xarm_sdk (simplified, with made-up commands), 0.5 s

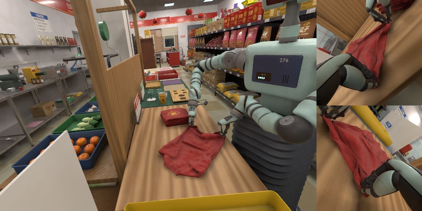R 318 -289 848, 13 5 -99, 76 64 13, 0, tips 11 32 105, 18 38 104, 4 40 105. L 253 -109 849, 9 3 -100, -93 37 -7, 0, tips 12 -32 105, 17 -41 105, 2 -38 106. Base. Camera 840 373 1333, -39 -84 -37, -89 45 -10
right.set_servo_cartesian([318.3, -289.2, 848.4, 172.6, 2.7, 129.7])
right.set_gripper_position(0)
right.move_thumb(11.4, 31.5, 105.0)
right.move_index(18.4, 37.7, 104.0)
right.move_middle(3.9, 40.4, 105.3)
left.set_servo_cartesian([252.5, -109.0, 849.3, -175.7, 3.7, -111.6])
left.set_gripper_position(0)
left.move_thumb(11.8, -31.9, 105.1)
left.move_index(17.1, -41.2, 105.2)
left.move_middle(2.2, -38.0, 105.5)
base.move(0.0, 0.0, 0.0)

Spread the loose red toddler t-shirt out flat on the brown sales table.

right.set_servo_cartesian([321.3, -302.0, 856.8, 174.3, 2.1, 130.3])
right.move_thumb(14.5, 53.6, 95.6)
right.move_index(16.0, 26.2, 97.4)
right.move_middle(4.2, 34.1, 101.8)
left.set_servo_cartesian([247.3, -96.5, 857.8, -176.7, 2.8, -112.1])
left.move_thumb(15.1, -53.7, 96.2)
left.move_index(16.2, -28.0, 99.2)
left.move_middle(4.0, -31.4, 101.8)
base.move(0.0, 0.2, 0.0)
